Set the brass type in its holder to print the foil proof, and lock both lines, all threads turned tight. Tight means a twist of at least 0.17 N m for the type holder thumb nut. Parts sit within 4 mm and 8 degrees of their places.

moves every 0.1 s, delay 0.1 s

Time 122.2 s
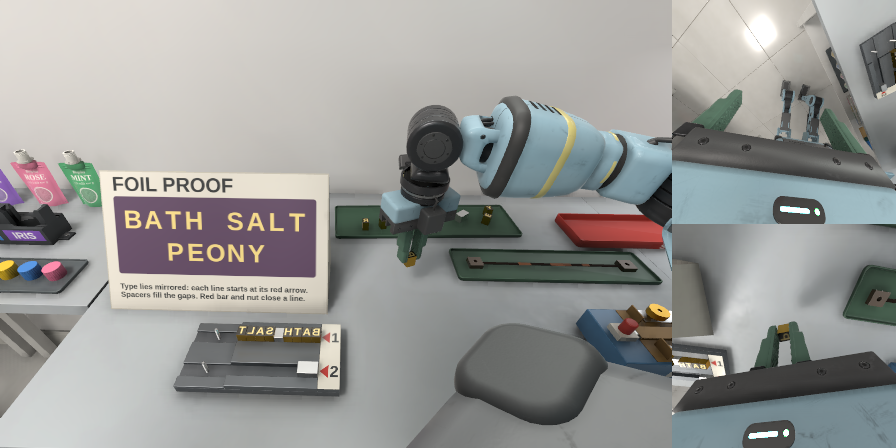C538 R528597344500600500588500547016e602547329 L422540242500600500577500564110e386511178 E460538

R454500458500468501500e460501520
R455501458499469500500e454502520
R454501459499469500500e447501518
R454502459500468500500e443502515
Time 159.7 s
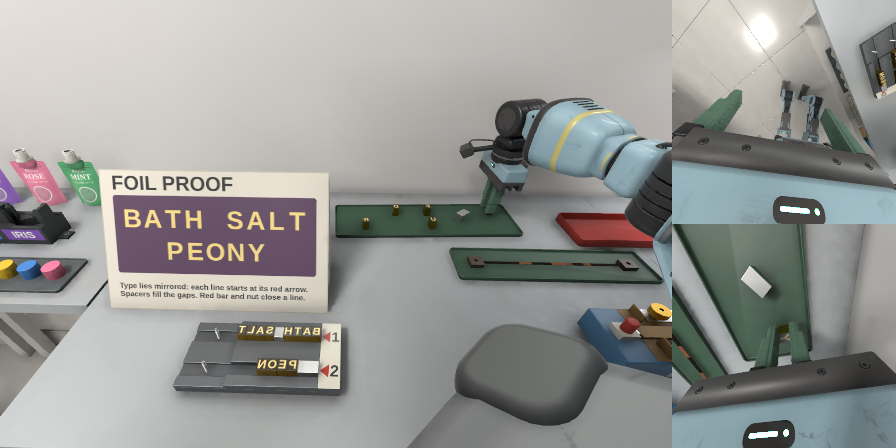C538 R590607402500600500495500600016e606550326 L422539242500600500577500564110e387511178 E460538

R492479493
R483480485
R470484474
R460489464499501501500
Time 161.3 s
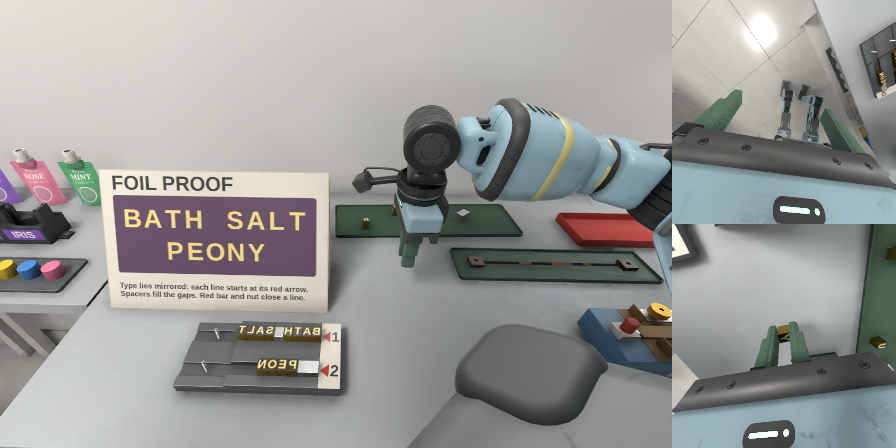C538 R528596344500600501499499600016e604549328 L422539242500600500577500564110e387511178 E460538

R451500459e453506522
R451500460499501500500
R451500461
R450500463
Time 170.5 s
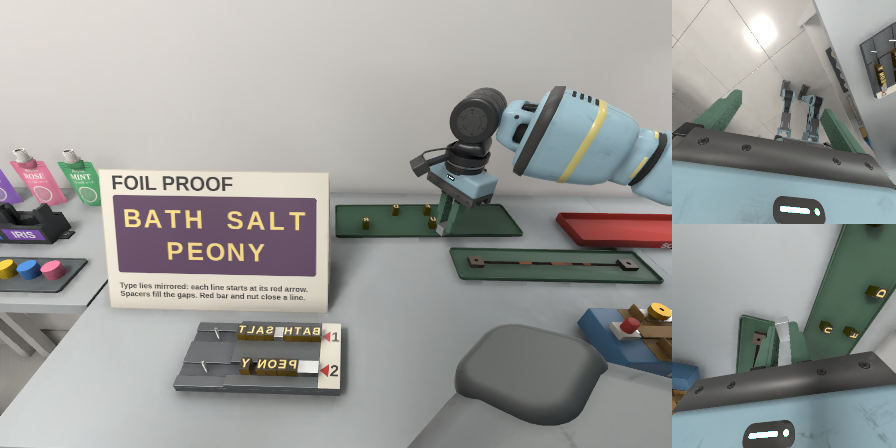C538 R550596364500600501456500590016e614547320 L422539242500600500577500564110e387511178 E460538

R458501457499508501500
R457501458499508500500e482502515
R456500460499507500500
R455499462499507500500
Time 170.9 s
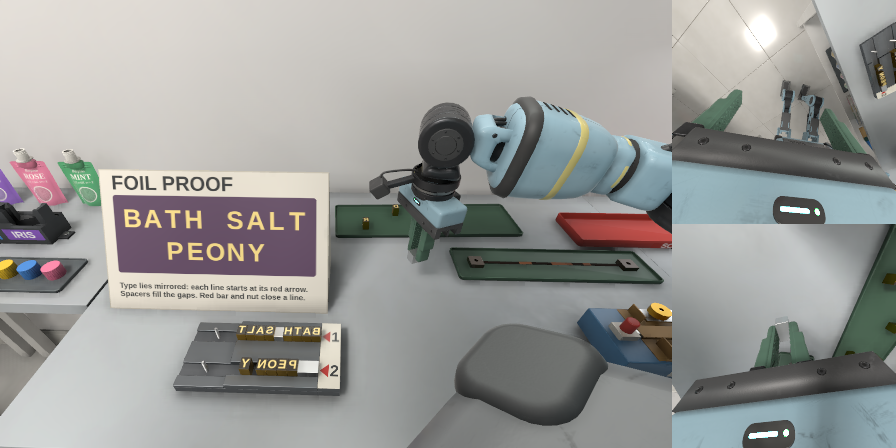C538 R534596348500600500466500594016e609548324 L422539242500600500577500564110e387511178 E460538

R454501462499508500500
R454501464499508500500
R453500465500508500500e452505521
R451500467500508500500e447503519
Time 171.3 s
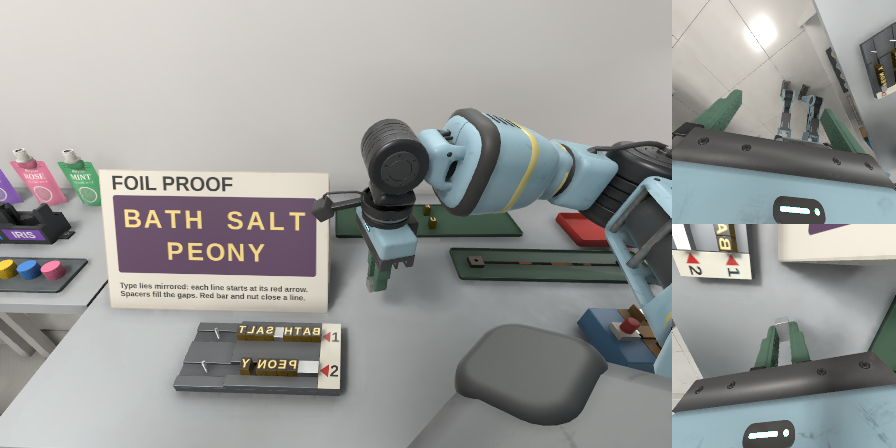C538 R512596330500600500478500598016e588552335 L422539242500600500577500564110e387511178 E460538

R450499469500508500500e444504516
R449500470499508500500e439505511
R448501471499507500500e439503507
R447503472500507500500
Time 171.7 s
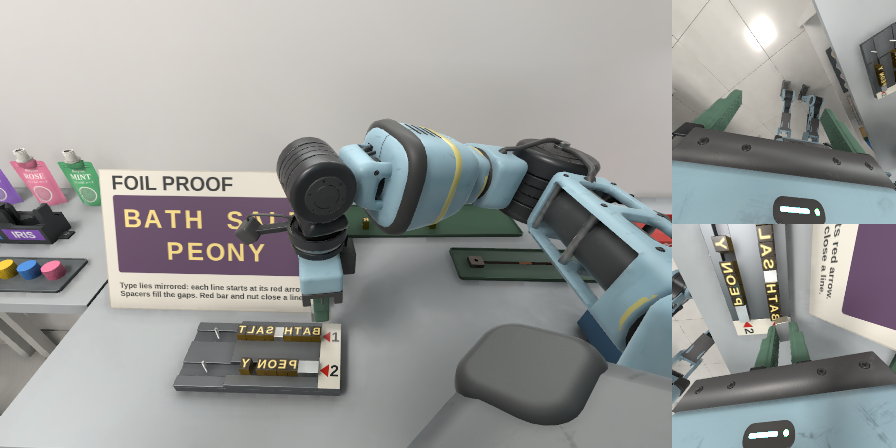C538 R493596318500600500488500599016e569554340 L422539242500600500577500564110e387511178 E460538

R447504473500508500500
R450504477500507501500
R455506481500506501500
R470505488500504500500
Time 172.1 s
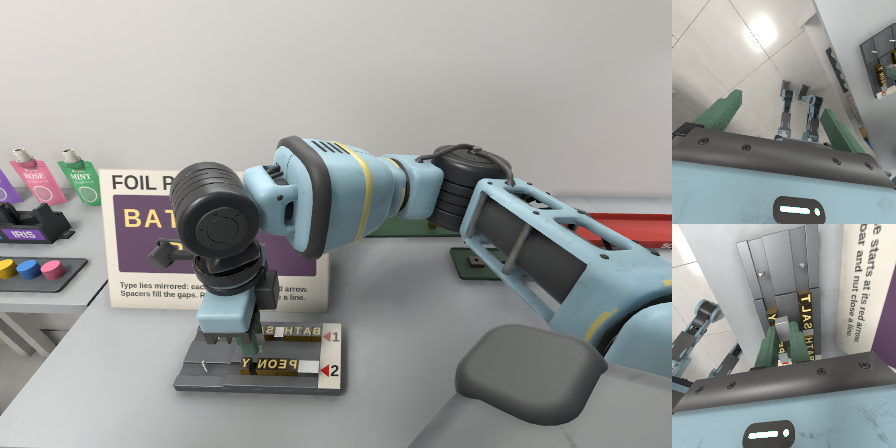C538 R468598306500600500500500600016e538555338 L422539242500600500577500564110e387511178 E460538

R484503494500502500500
R494501498500501501500
hold
hold
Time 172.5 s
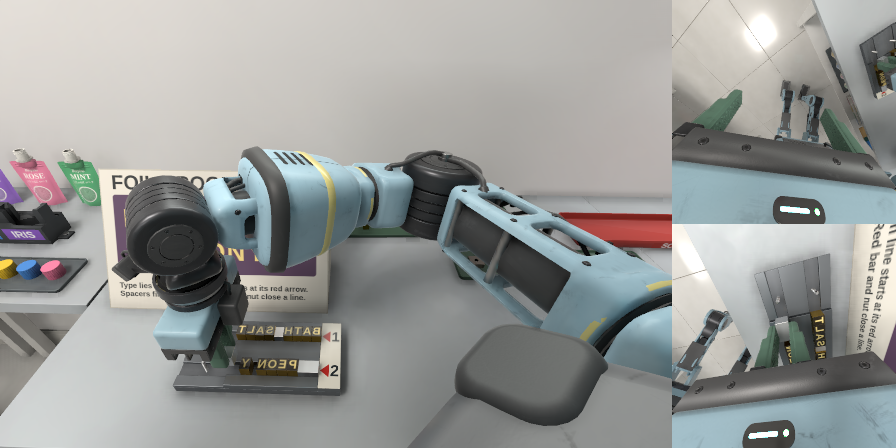C538 R464599304500600500502500600016e533556337 L422539242500600500577500564110e387511178 E460538

hold
R501506500
R502512500
R502513500
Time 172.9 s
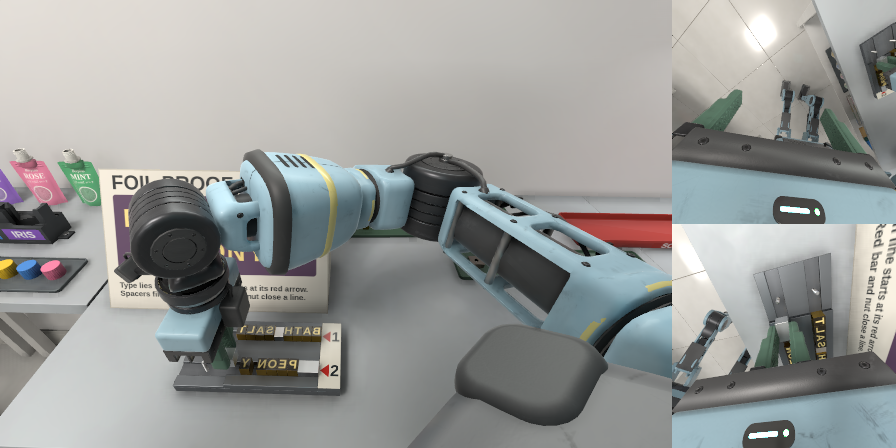C538 R464601304500600500502500600016e534556337 L422539242500600500577500564110e387511178 E460538

R501510500
R501507501
R501506501
R501507501
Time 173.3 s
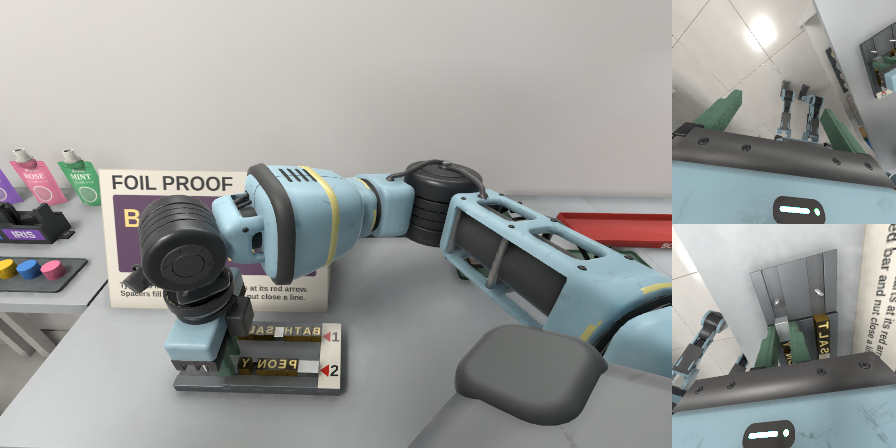C538 R464605304500600499502501600016e535559337 L422539242500600500577500564110e387511179 E460538

R502507501
hold
R501501501
hold
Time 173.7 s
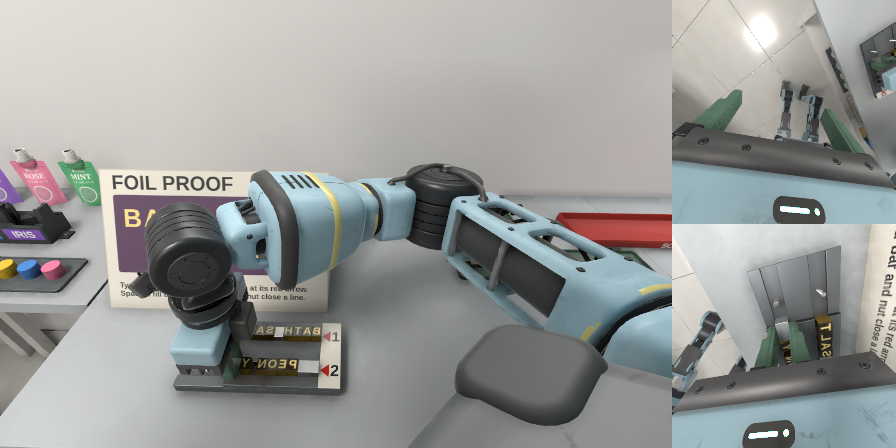C538 R465607304499600499502501600016e535560337 L422539242500600500577500564110e387511178 E460538

hold
R500501501501500499510
hold
R500501501500500500500
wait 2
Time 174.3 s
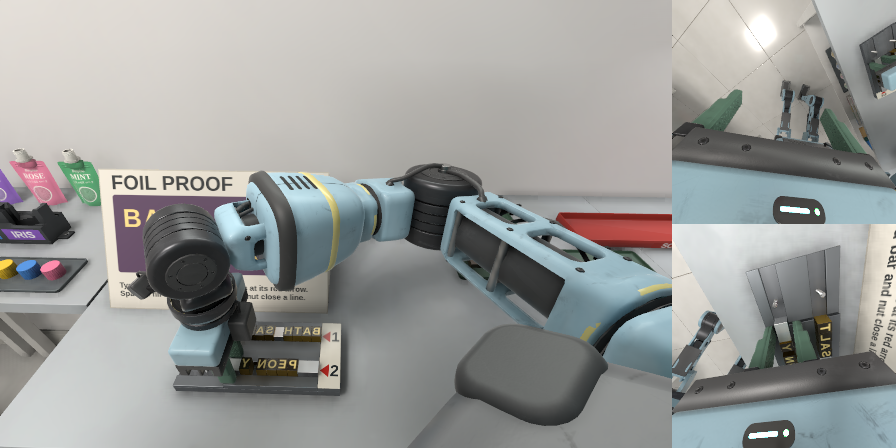C538 R465607304500600500502500600026e535560337 L422539242500600500577500564110e387511178 E460538

hold
R500499500
R499498500500500500474
hold
hold
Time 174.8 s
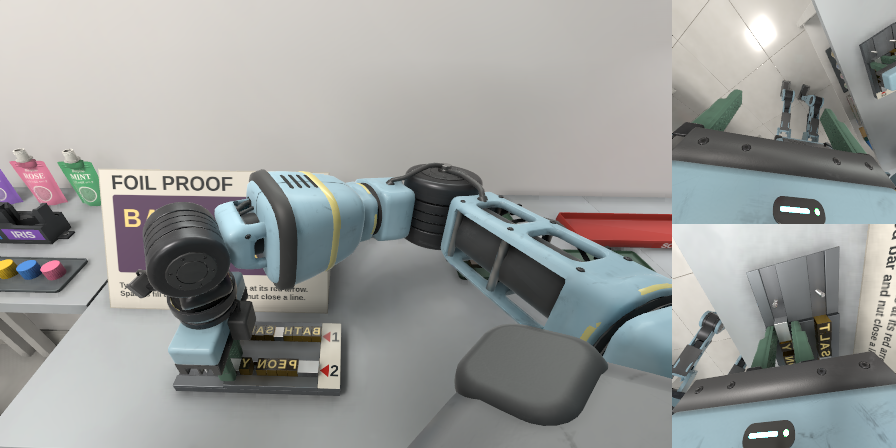C538 R465606304500600500502500600016e535560337 L422539242500600500577500564110e387511178 E460538

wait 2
R500499501
R500497501
R502497501
R505498500e504495502
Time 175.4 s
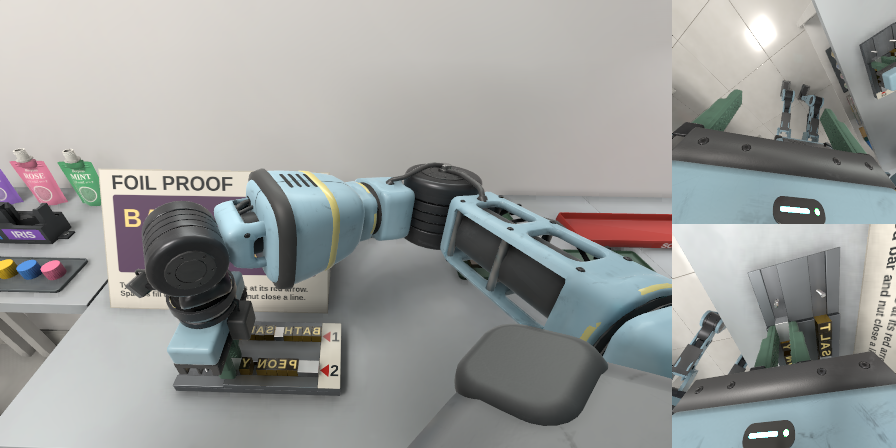C538 R465606304500600500502500600016e535560337 L422539242500600500577500564110e387511178 E460538

R506500500
R505501500
R504503501
R502503501
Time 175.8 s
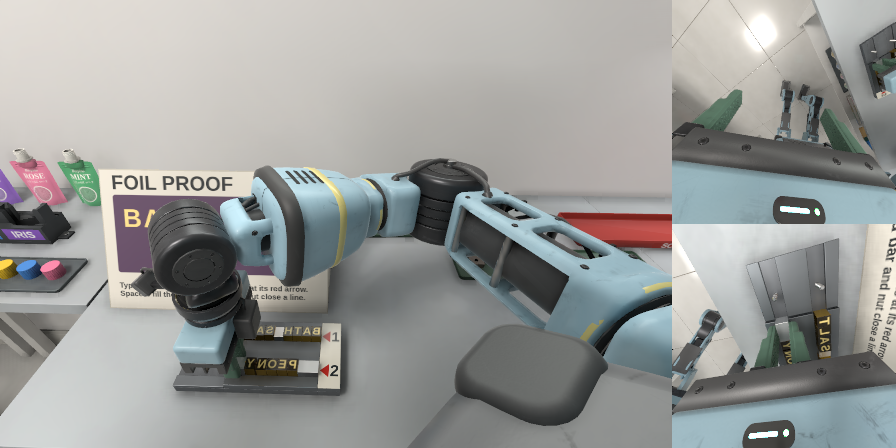C538 R466606304499600500502500600016e537559337 L422539242500600500577500564110e387511178 E460538

hold
R500502501
hold
hold
